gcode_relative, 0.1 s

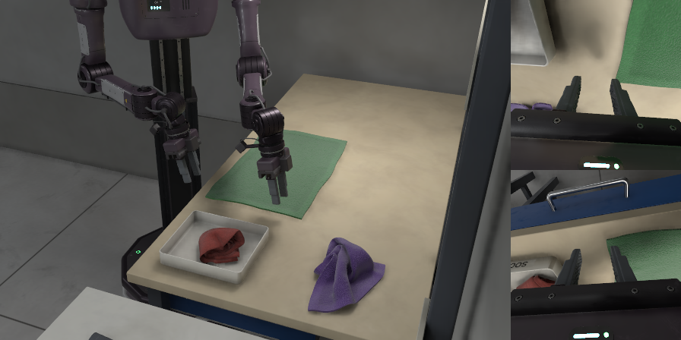R 403 12 880, 21 21 -96, -78 62 -3, 40. L 568 231 885, 21 13 -97, -79 60 -9, 40. Base. Camera 1854 -94 1737, -85 17 -50, 20 98 0

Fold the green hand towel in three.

T1 G91 G1 X1.2 Y13.8 Z-3.1 A0.0 B0.7 C1.4 S40.2
T2 G91 G1 X-5.6 Y11.0 Z-2.7 A0.0 B1.9 C1.0 S40.4
